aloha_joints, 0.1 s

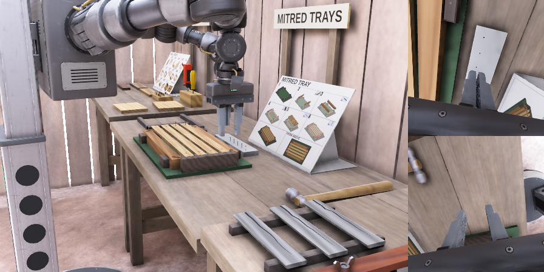R joints 125 72 -125 136 -82 6 -109, 344 -431 187, 0 0 -100, -99 16 0, 32. L joints 95 -8 -123 55 -63 22 -120, 614 25 86, 1 0 -100, 99 -12 1, 3. Torso joints 710. Base. Camera -176 -1259 434, 46 85 -26, 88 -47 0
[1.651, -0.144, -2.150, 0.956, -1.107, 0.391, -2.089, 0.03, 2.177, 1.256, -2.174, 2.380, -1.428, 0.103, -1.908, 0.29, 0.710, 0.000, 0.000, 0.000]

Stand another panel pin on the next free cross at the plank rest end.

[1.723, -0.024, -2.066, 1.204, -1.147, 0.316, -2.002, 0.00, 2.177, 1.254, -2.173, 2.382, -1.428, 0.103, -1.904, 0.29, 0.710, 0.000, 0.000, 0.000]
